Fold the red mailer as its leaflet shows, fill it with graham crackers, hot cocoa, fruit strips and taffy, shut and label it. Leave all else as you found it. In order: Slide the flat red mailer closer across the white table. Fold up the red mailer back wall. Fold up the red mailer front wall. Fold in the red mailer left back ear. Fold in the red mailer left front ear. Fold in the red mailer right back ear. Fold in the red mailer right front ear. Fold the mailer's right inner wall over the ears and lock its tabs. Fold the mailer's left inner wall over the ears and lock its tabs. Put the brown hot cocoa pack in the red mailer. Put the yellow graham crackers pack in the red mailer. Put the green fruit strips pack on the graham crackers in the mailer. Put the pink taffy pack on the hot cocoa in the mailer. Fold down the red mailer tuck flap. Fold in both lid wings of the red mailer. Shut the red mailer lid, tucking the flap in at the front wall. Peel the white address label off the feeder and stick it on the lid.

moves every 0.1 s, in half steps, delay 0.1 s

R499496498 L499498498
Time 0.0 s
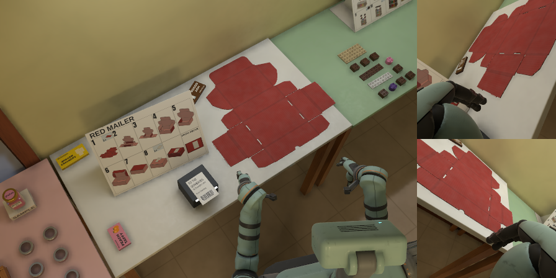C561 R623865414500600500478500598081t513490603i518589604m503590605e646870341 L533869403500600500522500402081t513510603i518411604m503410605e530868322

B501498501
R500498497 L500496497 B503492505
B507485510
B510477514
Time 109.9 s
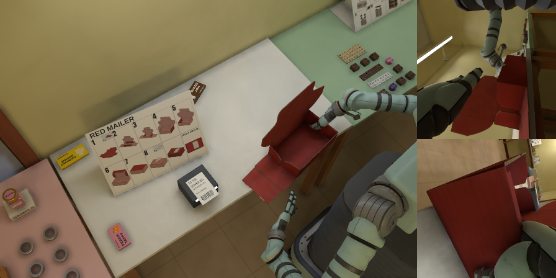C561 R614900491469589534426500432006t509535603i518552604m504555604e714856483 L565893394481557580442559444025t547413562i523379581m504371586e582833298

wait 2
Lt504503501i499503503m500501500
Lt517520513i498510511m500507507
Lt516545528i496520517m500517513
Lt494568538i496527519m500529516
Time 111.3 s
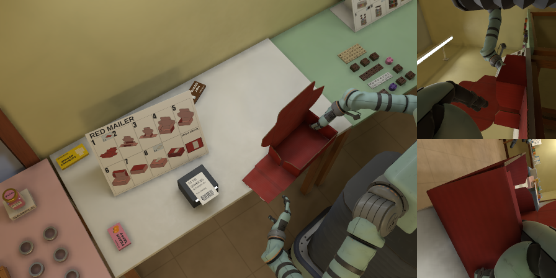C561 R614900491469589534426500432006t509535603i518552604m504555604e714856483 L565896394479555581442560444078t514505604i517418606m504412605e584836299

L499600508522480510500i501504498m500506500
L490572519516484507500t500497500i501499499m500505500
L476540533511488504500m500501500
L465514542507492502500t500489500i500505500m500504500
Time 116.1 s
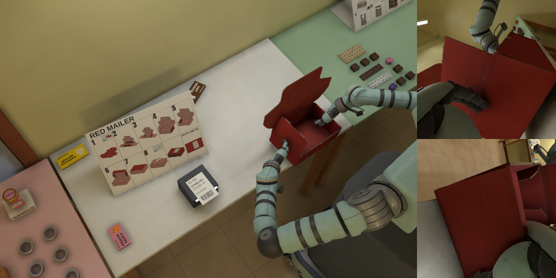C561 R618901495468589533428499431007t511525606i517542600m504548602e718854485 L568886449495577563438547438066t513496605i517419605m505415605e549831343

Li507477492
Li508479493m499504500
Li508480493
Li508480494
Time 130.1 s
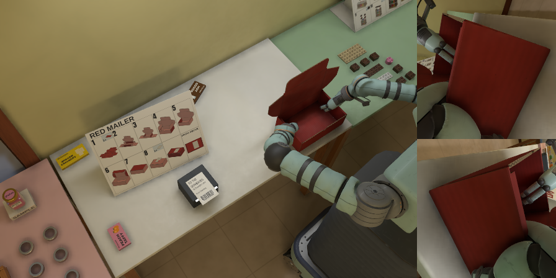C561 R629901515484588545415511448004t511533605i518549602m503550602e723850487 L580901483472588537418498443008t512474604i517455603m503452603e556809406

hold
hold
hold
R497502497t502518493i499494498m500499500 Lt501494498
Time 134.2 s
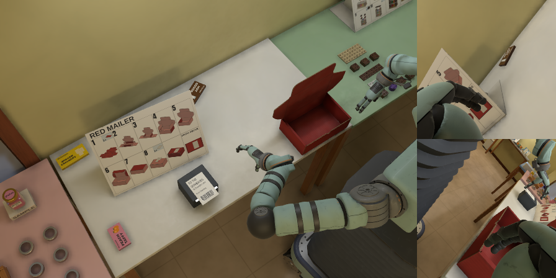C561 R661873496499600500419500441074t512496604i518582605m503582605e748824493 L537873434474596510566525429081t513511603i518411604m503411605e540804350

L470496470505464491500
L471498472504464492500
L471498472505466493500
L474496472505468493500
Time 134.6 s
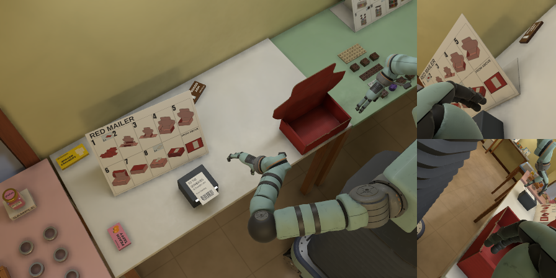C561 R661873496499600500419500441074t512496604i518582605m503582605e748824493 L531873428479598507584522450081t513511603i518411604m503411605e541805347

L485496482503480495500
hold
hold
hold
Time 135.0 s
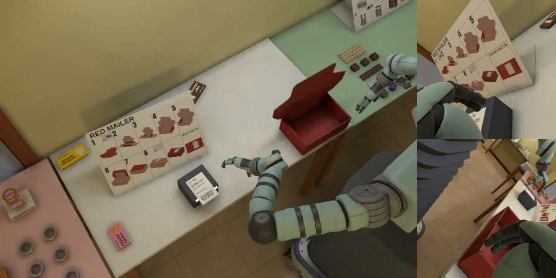C561 R661873496499600500419500441074t512496604i518582605m503582605e748824493 L527873425482598507591520464081t513511603i518411604m503411605e541804346

hold
hold
R505496496
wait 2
R502498499
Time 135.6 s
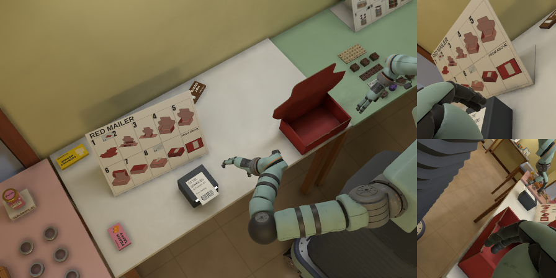C561 R661873496499600500419500441074t512496604i518582605m503582605e749823493 L527873425482598507591520464081t513511603i518411604m503411605e541804346

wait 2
R502496499
Re498506504 L502496499e497498503
R502496499e499508506 Le494502502
Re499508508 L500496500e494508499
R500494500e501506510 L500494500e496510498
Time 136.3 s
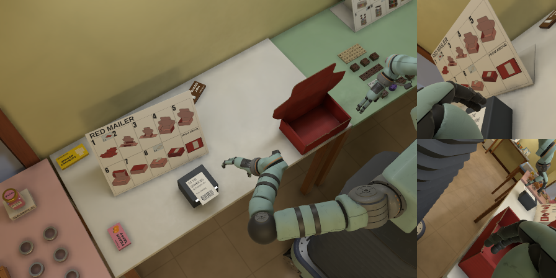C561 R662873496499600500419500442074t512496604i518582605m503582605e749824493 L527873425482598507591520464081t513511603i518411604m503411605e540804346

Re501508510 L500494497e495512497
Re502508512 Le495514497
Re500508513 Le495516497
Re500508513 Le495518497
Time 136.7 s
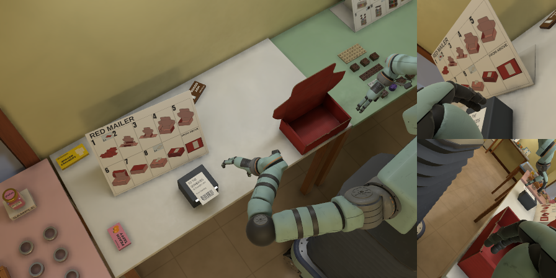C561 R661873496499600501419500442074t512496604i518582605m503582605e750826496 L527873425482598507591520464081t513511603i518411604m503411605e539807345

Re500506513 Le495518497
Re502506512 Le495518497
Re501506510 Le495518497
Re499504508 Le496518498
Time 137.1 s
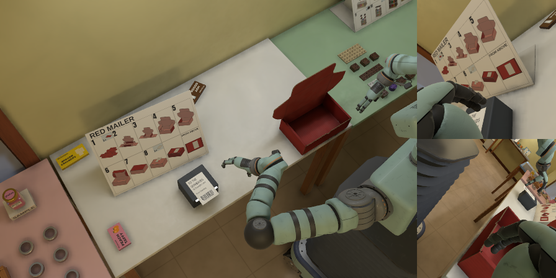C561 R661873496499600501419500442074t512496604i518582605m503582605e750827498 L527873425482598507591520464081t513511603i518411604m503411605e538811344

Re498504507 Le496518498
Re499506506 Le497518500
Re498506504 Le497518500
R502500499e498506504 Le497516500
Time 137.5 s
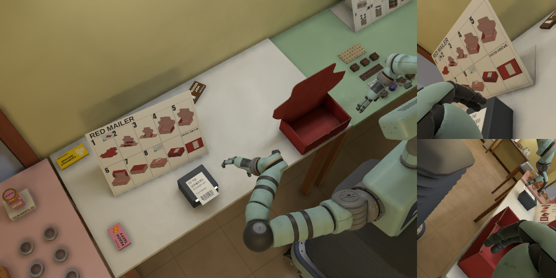C561 R661873496499600501419500442074t512496604i518582605m503582605e751827499 L527872425482598507591520464081t513511603i518411604m503411605e538814343

Re497508503 L502498499e498512501
Re497510503 L502502499e498512501
R503500497
hold
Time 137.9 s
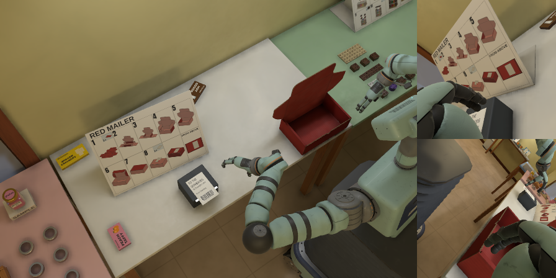C561 R661873496499600501419500442074t512496604i518582605m503582605e751829500 L527872425482598507591520464081t513511603i518411604m503411605e538817342

hold
hold
R502498499
hold
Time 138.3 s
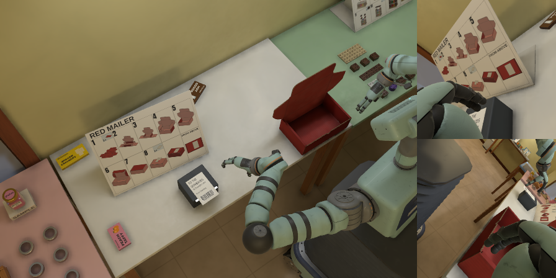C561 R661873496499600500419500441074t512496604i518582605m503582605e751829500 L527873425482598507591520464081t513511603i518411604m503411605e538817342

hold
B501503499
B503509499
B505516498
B508523497
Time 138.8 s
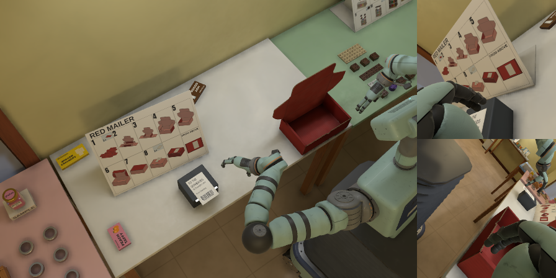C561 R661873496499600500419499442074t512496604i518582605m503582605e749829499 L526872425481598507591520464081t513511603i518411604m503411605e536817342

B510529497
B512535496
B514540495
B515545494
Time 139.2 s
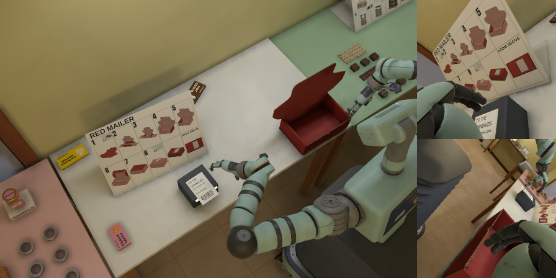C561 R649873491499600500418499442074t512496604i518582605m503582605e738829493 L514873421482598507591520463081t513511603i518411604m503411605e523817338

B517550494
B518555494
B519558493
B521561492
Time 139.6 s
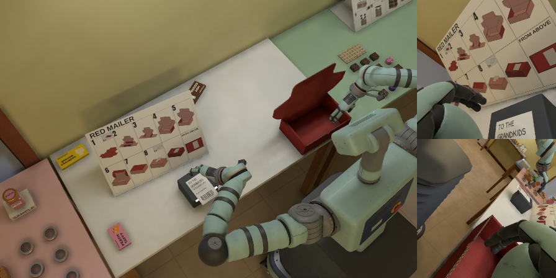C561 R630873483499600500417499444074t512496604i518582605m503582605e719829483 L494873415482598507590520461081t513511603i518411604m503411605e501817332

L500498497 B522564492
B523566492
B523568492
B523569492
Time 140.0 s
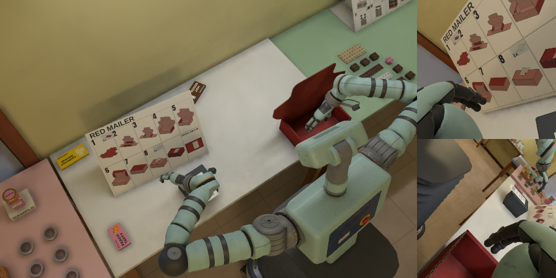C561 R605873473499600500416499446074t512496604i518582605m503582605e694829471 L467873408482598508589520459081t513511603i518411604m503411605e473817326

B523568492
B523567492
B522566492
B522565492
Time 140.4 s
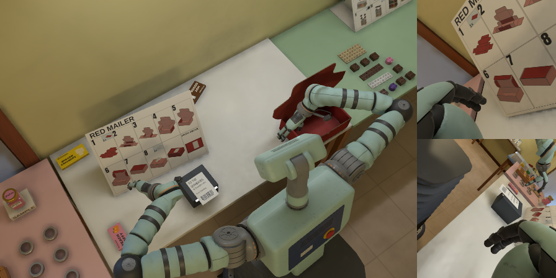C561 R577873462499600500415500448074t512496604i518582605m503582605e667829458 L438873401482598509588520457081t513511603i518411604m503411605e442817318

B521561492
B520558493
B518554494
B517550494
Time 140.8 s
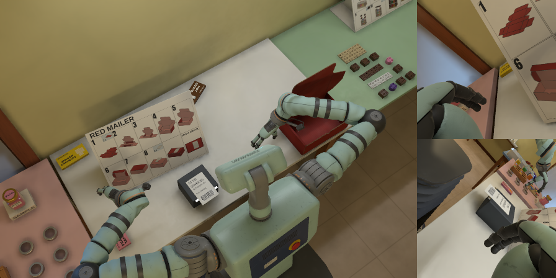C561 R552873453499600500413500450074t512496604i518582605m503582605e641829448 L411873396483598509587519455081t513511603i518411604m503411605e413817313

B515545494
B514540495
B512535496
B510529497
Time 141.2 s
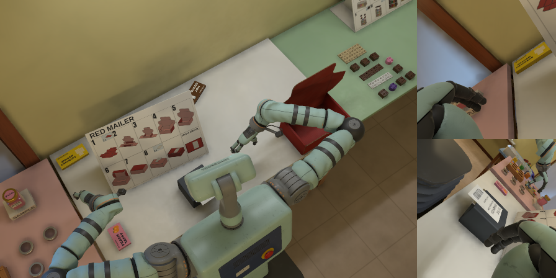C561 R533873447500600501412500452074t512496604i518582605m503582605e623829440 L391873392483598509586519454081t513511603i518411604m503411605e393817309

B507522497
B505516498
B503510499
hold
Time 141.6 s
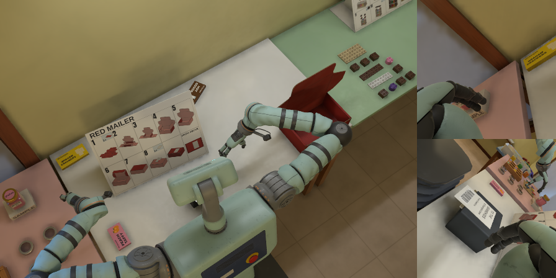C561 R524873444500600501412500452074t512496604i518582605m503582605e613829436 L381873390483598509586519453081t513511603i518411604m503411605e382817308

hold
hold
hold
hold
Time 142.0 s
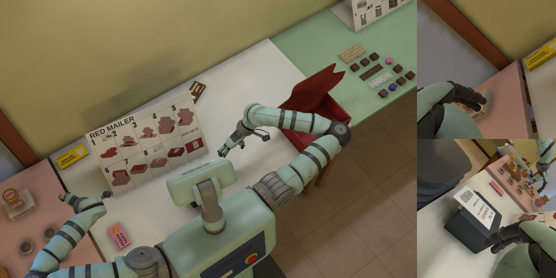C561 R523873444499600500412500452074t512496604i518582605m503582605e612829436 L381873390483598509586520453081t513511603i518411604m503411605e381817307

R491498542504516499500 L481508524497506497500
R483498589510532499500 L467516551496514495500
R480500608511536501500 L463520562496516495500
R477500607511536501500 L460520562496516495500
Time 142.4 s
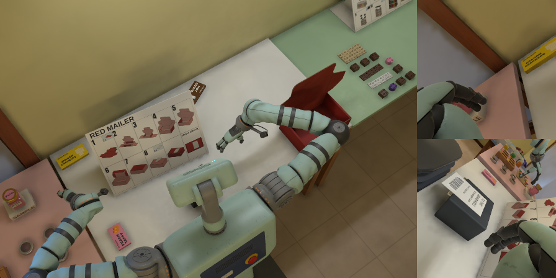C561 R521873454500600504407501463074t512496604i518582605m503582605e610828438 L377875396485599508584517448081t513511603i518411604m503411605e380819311

R471502602513538500500 L462520560496518493500
R463504596514538501500 L463518559498518494500
R451506591514538501500 L461518559496516495500
R440508587514538501500 L461518559496516495500
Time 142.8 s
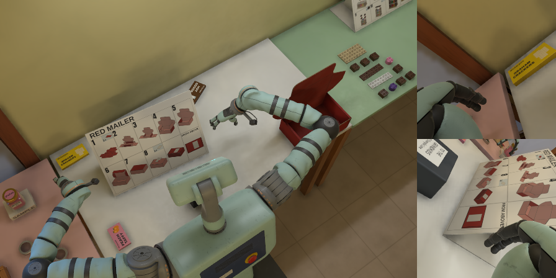C561 R515875477502599511401503490074t512496604i518582605m503582605e603834446 L369880410491599506577511438081t513511603i518411604m503411605e378825319

R433510585514538501500 L463520562498516494500
R433512585513538500500 L467520564499516496500e503522560
R439514582513534500500 L473518567497514497500
R446518579513528500500 L481516568497512497500
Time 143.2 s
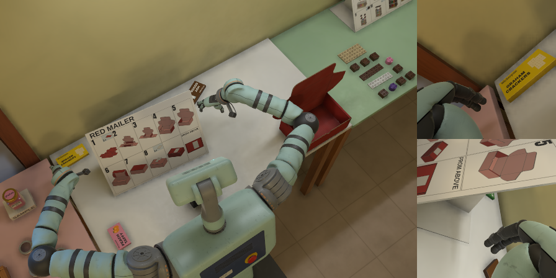C561 R501878497507598517402504518074t512496604i518582605m503582605e587843455 L361885423496600503570505428081t513511603i518411604m503411605e378830331

R453522578511522501500 L490512566499512498500
R460526577508518501500 L496510564499510498500
R465528576507516502500 L505508559500508497500
R465528576507514502500 L514506554502506499500
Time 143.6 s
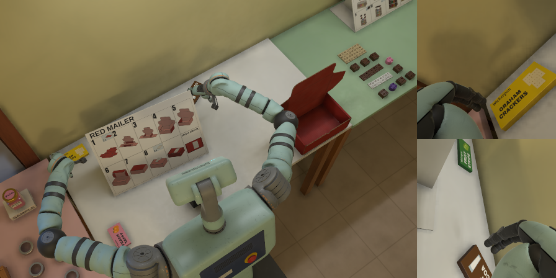C561 R491883514511597521406503535074t512496604i518582605m503582605e571848460 L358889438499600500563501423081t513511603i518411604m503411605e381835346

R465528573508514501500 L518504550500504500500
R468526568507514499500 L520502546500504500500
R481514542 L513500528
hold
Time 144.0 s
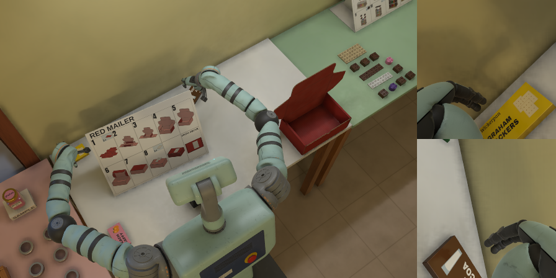C561 R484890531513597523410501544074t512496604i518582605m503582605e553850462 L361891450501600500560499420081t513511603i518411604m503411605e386838357

R500496497
hold
hold
hold
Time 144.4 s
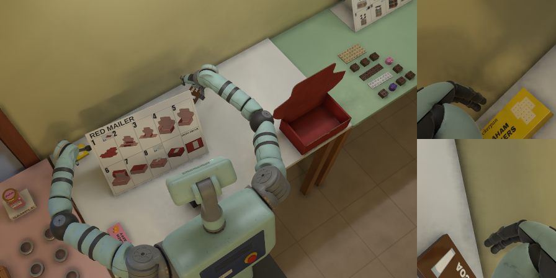C561 R483890533513596524411500545074t512496604i518582605m503582605e551850462 L362891451500600500560500420081t513511603i518411604m503411605e387838358

R500498497
L500496497
hold
hold
L502496496
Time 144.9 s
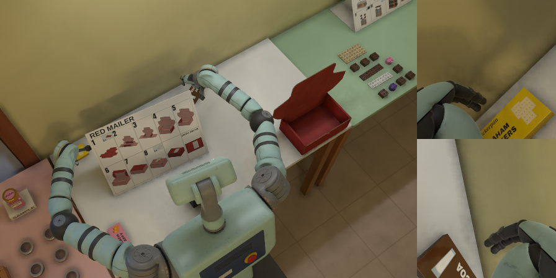C561 R483891533513596524411500545074t512496604i518582605m503582605e551851462 L361891451500600500560500420081t513511603i518411604m503411605e387838358

hold
R500504497 L497504500
R503516497 L494516505
R506526498 L492526506
R504530499 L495530504
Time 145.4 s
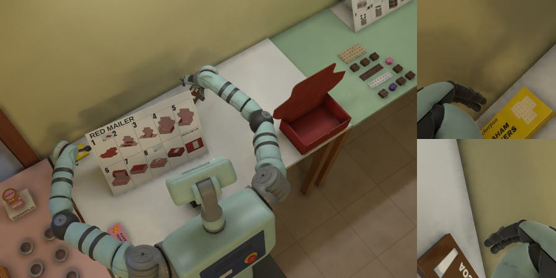C561 R483893533513596524411501545074t512496604i518582605m503582605e551851462 L360893452500600500560500420081t513511603i518411604m503411605e387839360

R503528497 L498530501
R502524496 L502526499
R502522496 L500520497
R500520497 L502518496
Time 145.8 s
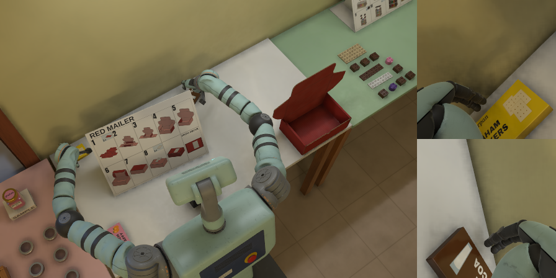C561 R483900533513596524411501545074t512496604i518582605m503582605e550854461 L359900453501600500560500420081t513511603i518411604m503411605e389843362

R502512499 L502514496
R500502497
hold
R502496496
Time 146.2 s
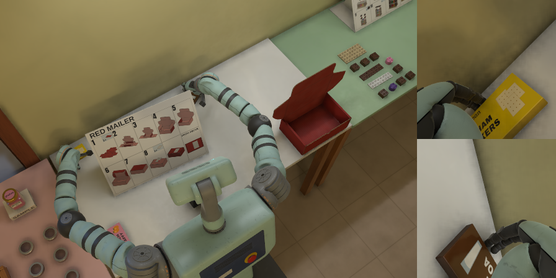C561 R483903533513596524411501545074t512496604i518582605m503582605e549856460 L359904452500600500560500420081t513511603i518411604m503411605e390845362

Rt500507500i500494500m500495500 Lt500495501i500510501m500505500
hold
Rt500507500i500495500m500495500 Lt500495501i500508501m500505500
Rt500507500i500494500m500495500 Lt500494500i500499500m500505500
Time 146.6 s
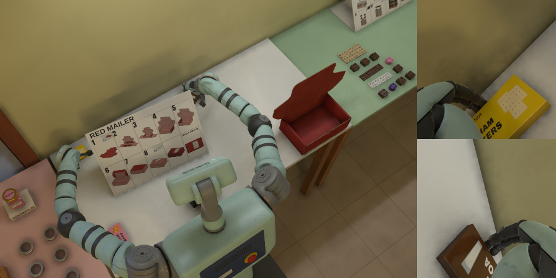C561 R483903533513596524411500545063t512502604i518577605m503578605e549856460 L359903452500600500560500420076t513506604i518420605m503415605e390845362

Rt500507500i500494500m500495500 Lt500494500m500505500
Rt500506500i500494500m500495500 Lt500495500m500505500
Rt500501500i500499500m500495500 Lt500495500m500505500
Rt501507500i500496500m500499500 Lt500494500m500505500
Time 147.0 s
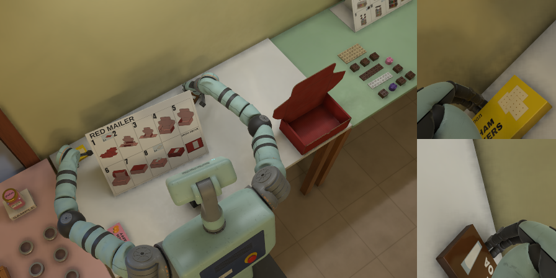C561 R483903533513596524411500545055t512506604i518573605m503574605e549856460 L359903452500600500560500420068t513500604i518418605m503421605e390845362

Rt501514500i500492500m500497500 Lm500505500
Rt501520499i500488500m500496500 Lt500495500m500505500
Rt501518498m500495499 Lt500495500m500505500
Rt501518498i500487500m500494499 Lt500499500i500502500m500501500
Lt500494500i500506501m500502500
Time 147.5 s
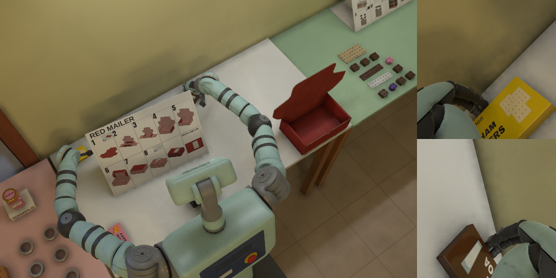C561 R483903533513596524411500545053t513508605i518573605m503574605e549856460 L359903452500600500560500420059t513494604i518418605m503426605e390845362

Lt500487499i500510501m500504499
Lt501483499i500511501m500506499
Lm500507499
Lt500484498i500509500m500510499
hold
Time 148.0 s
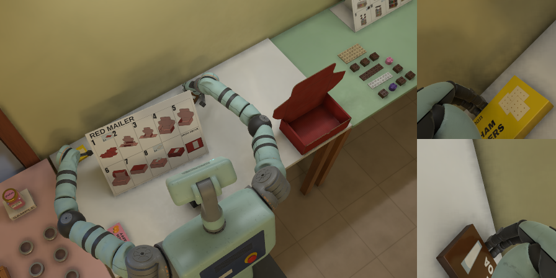C561 R483903533513596524411500545053t513508605i518573606m503574605e549856460 L359903452500600500560500420053t513491605i518425606m503426605e390845362

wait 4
L503496497
hold
hold
R502474496 L502472496
R502452493 L504448492500502500500
R507442484501498502500 L506442476500508500500
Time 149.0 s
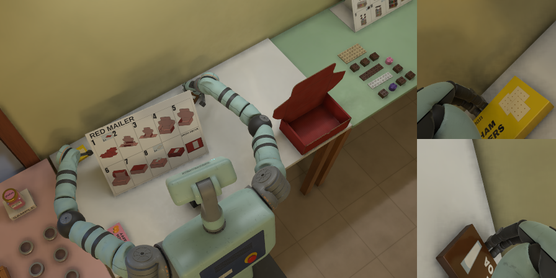C561 R483901533513596524411500545053t513508605i518573606m503574605e550855461 L359901452500600500560500420053t513491604i518426606m503426605e389844361

R510442468500494500500 L508446460500514500500e474470459
R518442446500490500500 L512450436500522500500
R525444427500486500500 L514454413500532500500
R530448418500484500500 L515456402499536498500
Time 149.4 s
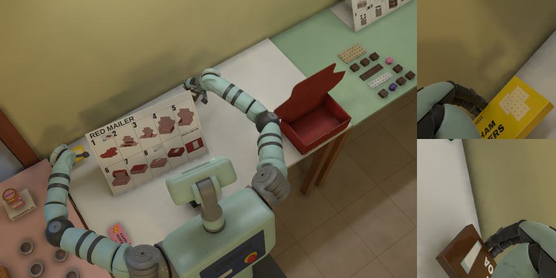C561 R485890527512596525409500542053t513508605i518573606m503574605e559852461 L361890444500600500552501414053t513491604i518426606m503426605e383837350

R533450415497484500500 L516456401499538498500
R543458417497480500500 L527460407499538498500
R553466420497476500500 L537462417499538498500
R565476425497474500500 L560466434497538497500
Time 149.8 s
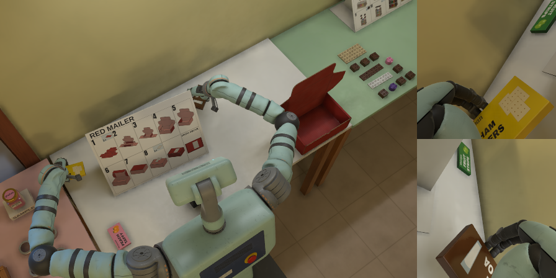C561 R492879509508596528404500530053t513508605i518573606m503574605e576848459 L365881424499600501526501404053t513491604i518426606m503426605e378830327

R573484429497472500500 L581470451497538497500
R580490431497472500500 L593474462499540498500
R583492431497470500500 L597474466499540498500
R582490429497470500500e575444443 L600474466499538498500
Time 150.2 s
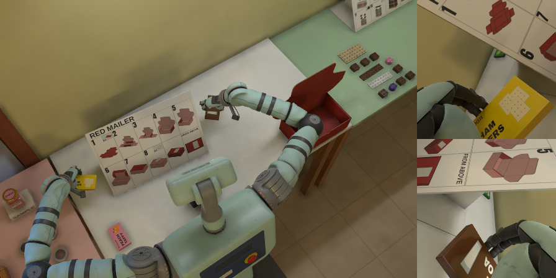C561 R507876493502596529400500510053t513508605i518573606m503574605e596840450 L381875412499600500498500400053t513491604i518426606m503426605e379824316

R582490429497470500500e570432437 L599474469500538497500
R576492432499470498500 L597480479499538496500
R570496431499470498500e554508440 L596484490497536497500
R571498433497470500500e554566434 L598488505499536498500
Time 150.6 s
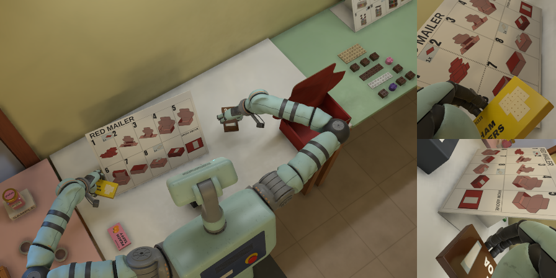C561 R524874478496596528401500487053t513508605i518573606m503574605e612825436 L402870406500600500470500405053t513491604i518426606m503426605e379822313

R579498432497468500500 L603492518500538500500
R580498431499466498500 L606494524499538498500e494522578
R579496429499468498500 L606492524500538497500
R579498426499468498500 L607494523502538499500
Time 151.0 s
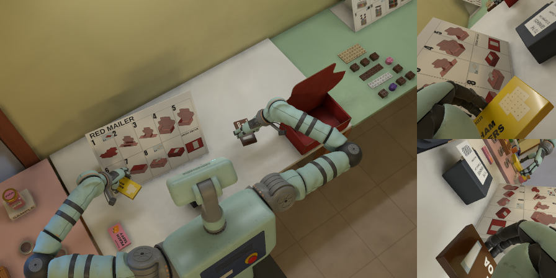C561 R540874463489596526407499464053t513508605i518573606m503574605e623840419 L424869409500600499445499417053t513491604i518426606m503426605e378825325

R575500427499468498500 L604496522500536500500
R551500452499478498500 L603496524500536500500
R520498481 L601494525502536499500
L568496516502526499500
